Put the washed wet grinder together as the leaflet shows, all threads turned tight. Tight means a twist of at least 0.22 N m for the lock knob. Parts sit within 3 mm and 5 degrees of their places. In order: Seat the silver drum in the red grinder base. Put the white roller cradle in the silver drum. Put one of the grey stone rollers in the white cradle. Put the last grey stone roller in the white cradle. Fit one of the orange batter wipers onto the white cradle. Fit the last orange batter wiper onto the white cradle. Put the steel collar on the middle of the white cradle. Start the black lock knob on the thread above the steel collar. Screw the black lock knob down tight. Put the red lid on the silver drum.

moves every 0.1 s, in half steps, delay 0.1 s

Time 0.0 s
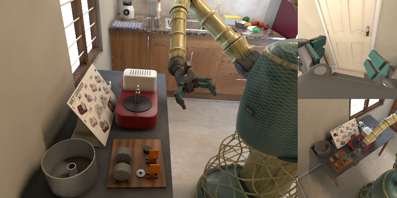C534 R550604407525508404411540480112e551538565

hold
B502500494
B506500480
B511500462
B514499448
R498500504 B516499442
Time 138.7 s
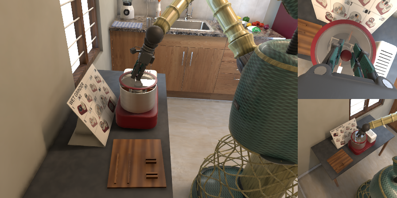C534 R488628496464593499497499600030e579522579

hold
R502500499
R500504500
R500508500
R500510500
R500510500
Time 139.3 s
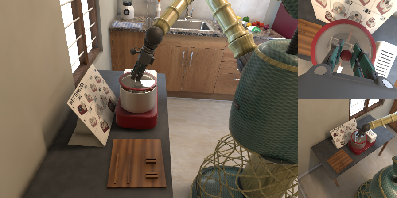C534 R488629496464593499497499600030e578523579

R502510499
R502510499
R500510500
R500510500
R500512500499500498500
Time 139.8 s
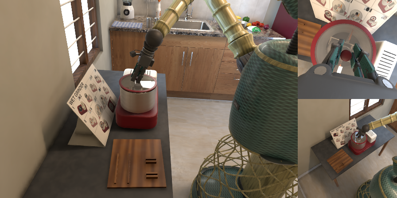C534 R488632496464593500497499600030e577523579

R502510499
R502506499
R502498499
hold
hold
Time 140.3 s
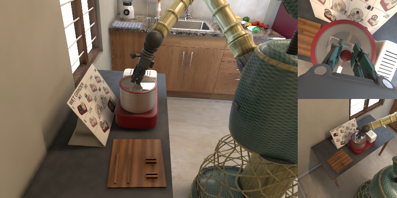C534 R488634496465594499497500600030e576524579

hold
hold
hold
R499500498500500500518
hold
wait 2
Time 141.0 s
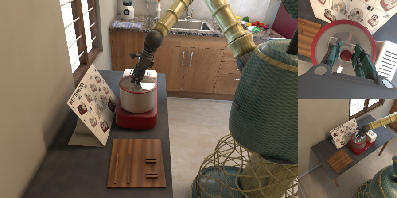C534 R488634496465594499497500600038e576524579

R502498499500500500505
R503484500
R503464500500500500507
R510444500
R520432500500500500509
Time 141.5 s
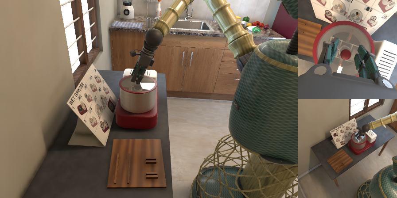C534 R488630496465594499497500600061e578523579

R527420499
R531414501500500500506
R531420501
R527432499
R520450500502500499503
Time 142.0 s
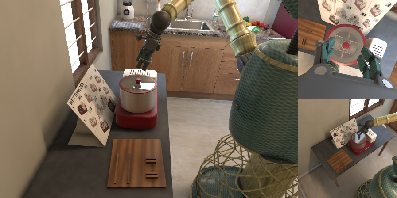C534 R495611496464593499497500600076e591519584

R512466499
R506482498
R502494499
hold
hold
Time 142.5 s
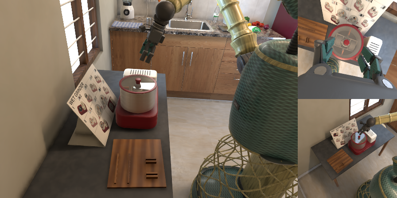C534 R499601496465594499497500600079e595517585

hold
hold
hold
hold
hold
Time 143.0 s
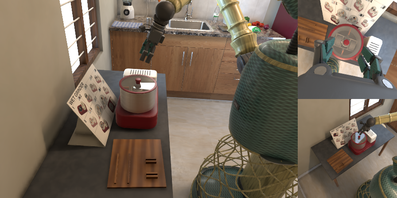C534 R499601496465594499497500600079e595517585

hold
hold
hold
hold
hold
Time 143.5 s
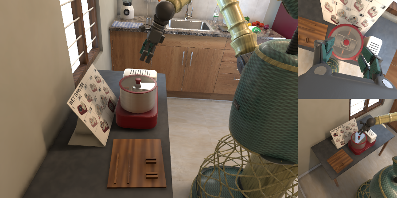C534 R499601496465594499497500600079e595517585

done
